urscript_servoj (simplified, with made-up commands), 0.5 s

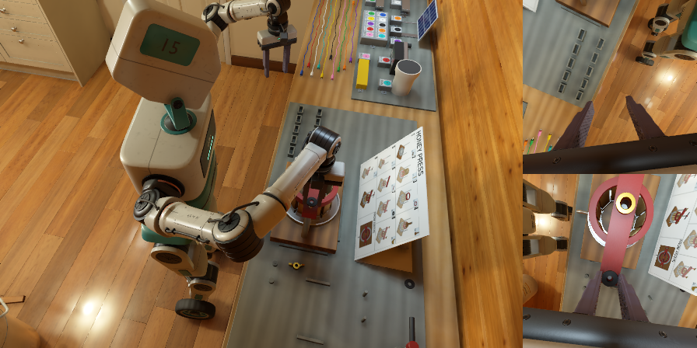R joints 123 27 -104 88 -61 93 -28, 464 -121 283, 0 0 -100, 100 -7 0, 30. L joints 164 77 -131 110 -65 115 -32, 321 410 319, 0 0 -100, -90 -43 0, 62. Torso joints 399. Base. Camera 365 -685 1178, -5 58 -81, 100 9 0
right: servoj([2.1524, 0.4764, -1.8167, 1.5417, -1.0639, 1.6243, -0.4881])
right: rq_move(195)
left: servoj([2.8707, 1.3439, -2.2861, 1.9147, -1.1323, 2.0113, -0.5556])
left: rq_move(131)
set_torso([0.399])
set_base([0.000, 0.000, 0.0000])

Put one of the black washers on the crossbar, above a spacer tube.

right: servoj([2.1201, 0.4869, -1.8303, 1.5802, -1.0937, 1.5836, -0.4711])
right: rq_move(167)
set_base([0.000, 0.000, 0.0001])
